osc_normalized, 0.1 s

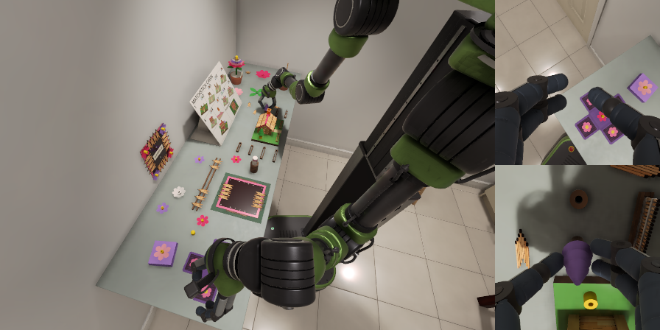R 225 -696 48, 0 0 -100, -99 16 0, 25, tips 0 -21 145, 12 21 147, -12 21 147. L 482 398 421, 43 30 -85, 57 -82 0, 20, tips 0 19 145, 12 -18 147, -12 -18 147. Base. Camera 418 459 935, -5 -61 -79, -100 2 5

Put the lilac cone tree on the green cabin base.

[0.000, 0.000, 0.000, 0.000, 0.000, 0.000, 0.75, 0.000, 0.010, 0.000, 0.000, -0.009, 0.000, 0.000, -0.009, 0.000, 0.000, 0.000, 0.000, 0.000, 0.000, 0.000, 0.69, 0.000, 0.000, 0.000, 0.000, 0.000, 0.000, 0.000, 0.000, 0.000, 0.000, 0.000, 0.000]
